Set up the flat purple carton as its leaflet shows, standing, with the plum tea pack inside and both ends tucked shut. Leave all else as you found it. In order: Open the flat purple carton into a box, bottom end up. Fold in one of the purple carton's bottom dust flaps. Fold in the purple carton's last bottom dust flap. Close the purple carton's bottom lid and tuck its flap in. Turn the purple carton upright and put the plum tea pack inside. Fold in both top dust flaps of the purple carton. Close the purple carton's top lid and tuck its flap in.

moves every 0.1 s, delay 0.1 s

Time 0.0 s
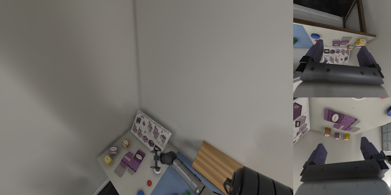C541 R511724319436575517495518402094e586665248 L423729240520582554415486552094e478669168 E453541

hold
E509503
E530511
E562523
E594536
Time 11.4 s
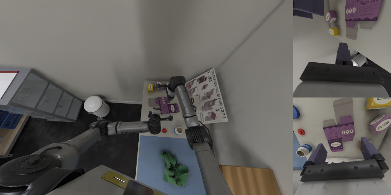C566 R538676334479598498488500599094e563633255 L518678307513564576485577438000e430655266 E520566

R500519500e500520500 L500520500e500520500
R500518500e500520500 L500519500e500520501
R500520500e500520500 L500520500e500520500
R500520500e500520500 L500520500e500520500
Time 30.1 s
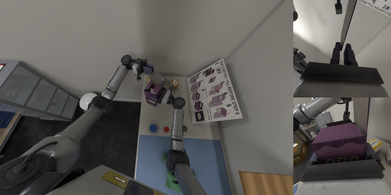C566 R512653330414505550550507586085e540654226 L509618348586482451551509586014e435633297 E520566

hold
L500500499501500499500
L499500498507499496500
L498500497514497493500
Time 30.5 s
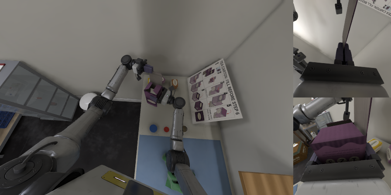C566 R512653330414505550550507586085e540654226 L509618348585482451550507586002e435633296 E520566

L497501495522495488500
L497502493528494484500
L497503493532494482500
L497504493535493481500e500507492
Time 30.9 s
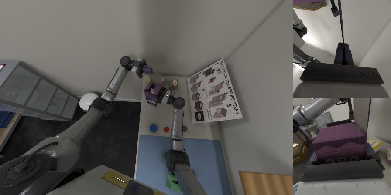C566 R512653330414506550550507586085e540654226 L508618345586482452541466585003e436636293 E520566

L497505493535493480500e500507492
L497507494535493480500
L499508495536493480500
L500508495536493480500
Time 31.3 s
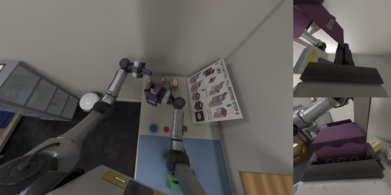C566 R512653330414506550550507586085e540654226 L507620343586482452519423561002e436639290 E520566

L500509497535493481500
L500509498535493481500
L501509499533493482500
L502508500529494483500
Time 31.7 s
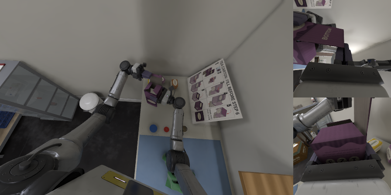C566 R512653330414506550550507586085e540654226 L506624341586482451487402512002e439641288 E520566

L502506500524495486500
L502504501519496490518
L501503501511498495500
hold
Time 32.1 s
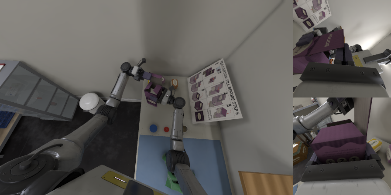C566 R512653330414505550551507586085e540654226 L507627342586482451466410473003e442641287 E520566

hold
L500500500500500500500
hold
L499500501500500500510
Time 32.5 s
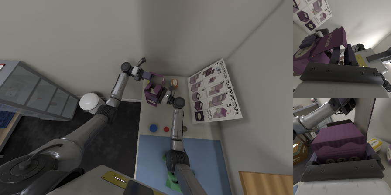C566 R512653330414505550550507586085e540654226 L507627342586482451465411472020e442641287 E520566

L491501505498500501500
L483502509497500502507
L480503511496501502500
L483502513495501503500
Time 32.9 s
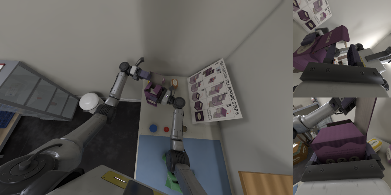C566 R512653330414505550550507586085e540654226 L504627344586482452467409474036e440641288 E520566

L499493525493502504500
L513485536491502505500
L513487527494501504500
L505495509
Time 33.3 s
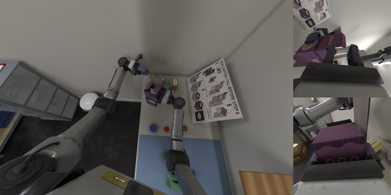C566 R512653330414505550550507586085e540654226 L503624356585482451472405486036e443629300 E520566

hold
hold
hold
hold
